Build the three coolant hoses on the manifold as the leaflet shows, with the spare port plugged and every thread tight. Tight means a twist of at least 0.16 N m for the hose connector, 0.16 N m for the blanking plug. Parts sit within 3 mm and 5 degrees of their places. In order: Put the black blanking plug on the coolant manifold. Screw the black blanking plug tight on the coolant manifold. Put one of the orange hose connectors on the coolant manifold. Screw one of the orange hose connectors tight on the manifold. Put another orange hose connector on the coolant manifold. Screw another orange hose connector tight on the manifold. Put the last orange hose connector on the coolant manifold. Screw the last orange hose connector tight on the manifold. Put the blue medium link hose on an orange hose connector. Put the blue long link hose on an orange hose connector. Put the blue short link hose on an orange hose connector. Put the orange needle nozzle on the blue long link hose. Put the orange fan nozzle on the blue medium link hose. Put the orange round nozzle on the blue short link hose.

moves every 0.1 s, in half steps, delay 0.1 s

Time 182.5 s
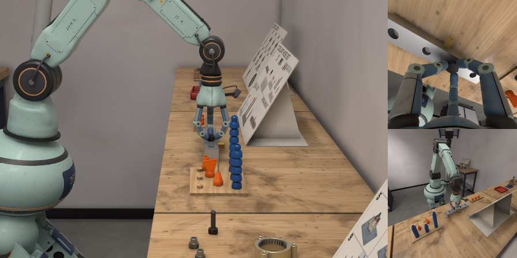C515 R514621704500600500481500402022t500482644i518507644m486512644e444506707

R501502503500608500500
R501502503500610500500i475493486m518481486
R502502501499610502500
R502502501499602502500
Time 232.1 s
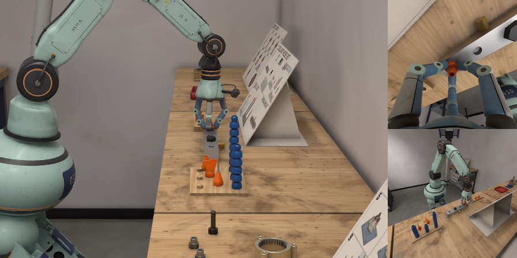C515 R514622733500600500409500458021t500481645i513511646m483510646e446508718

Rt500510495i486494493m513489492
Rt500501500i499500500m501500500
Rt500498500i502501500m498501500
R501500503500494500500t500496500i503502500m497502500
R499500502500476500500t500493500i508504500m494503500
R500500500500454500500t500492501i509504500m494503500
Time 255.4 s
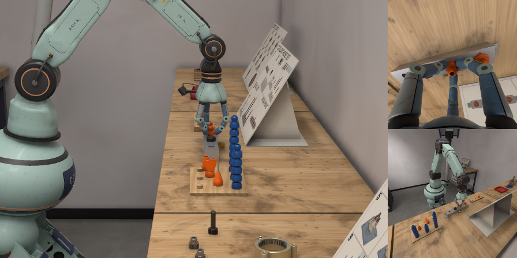C515 R514622719500600500585500552022t500481645i518507646m485512646e445507712

R500498500500612500500i471492483m522479483
R500498500499612502500
R498498499499612502500
R498498499500610500500i471493483
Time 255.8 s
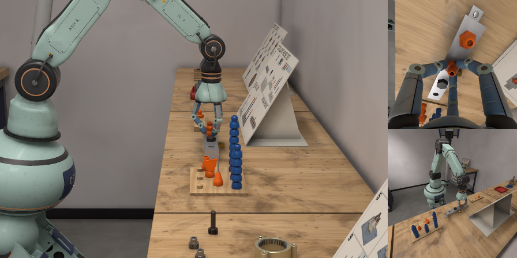C515 R514622719500600500595500470022t500481645i517508645m484511646e445507712

R498498499500612500500
R498498499499614502500
R500498500497614501500
R500498500498612499500
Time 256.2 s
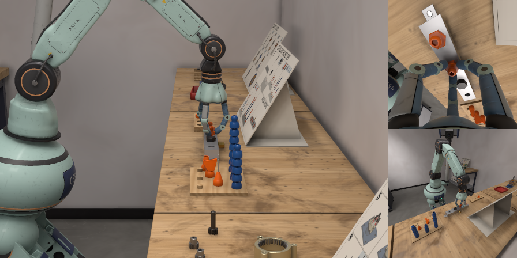C515 R514622719500600500540500408021t500481645i515509645m484510646e445507712

R498498499500612500500i474491484m523479482
R498498499500612500500
R499498502497612501500
R499498502497614501500t500519490i476490485
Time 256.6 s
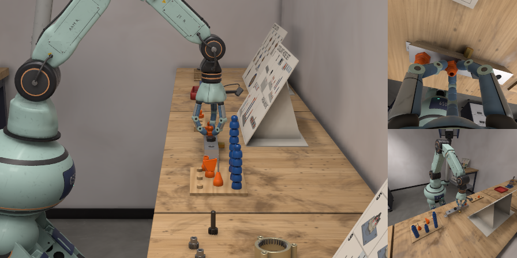C515 R514622718500600500457500410021t500481645i514510645m483509646e445507712

R499498502500612500500
R499498502500604500500
R500498500500566500500
hold
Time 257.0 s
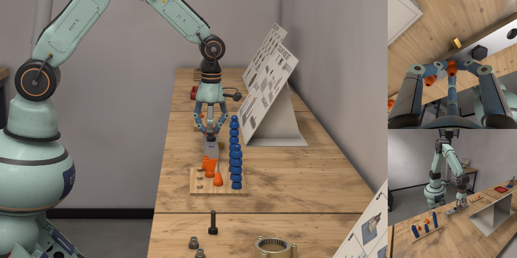C515 R514622718500600500406500467021t500481645i514510645m483509646e445507712

hold
R501498503
Rt500515493i482491490m519486487
Rt500505498i493497497m507495497
Rt500499500i501500500m499500500
Rt500497500i502501500m497501500
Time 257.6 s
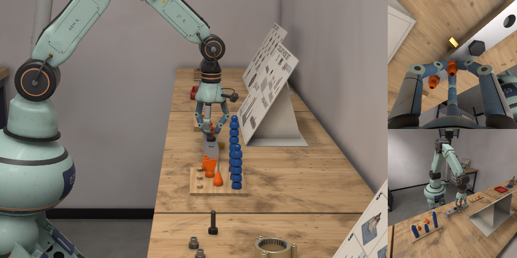C515 R514622718500600500404500471024t500480646i515511646m482510646e445507712

R500498500500496500500t500495500i503502500m496502500
R500500500500478500500t500492500i507503500m493504500
R500500500500454500500t500495501i508503500m495503500
R500500500500424500500t500497501
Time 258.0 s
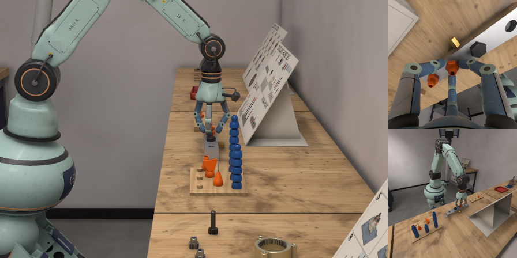C515 R514621719500600500411500454038t500473646i522514646m476513646e445507712

R500500500500398500500i503501501m499501500
R500500500501386498500
R500500500503386499500
R500500500502386501500
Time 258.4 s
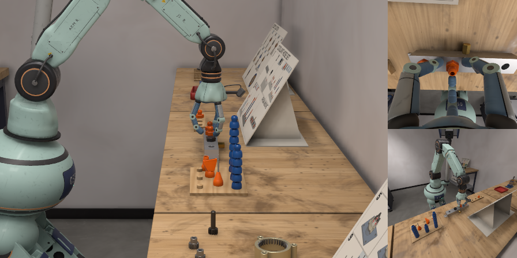C515 R514621719500600500473500404041t500472647i525515647m475514646e445507712

R500500500500384500500
R500500500501384498500
R500500500503386499500
R500500500500386500500
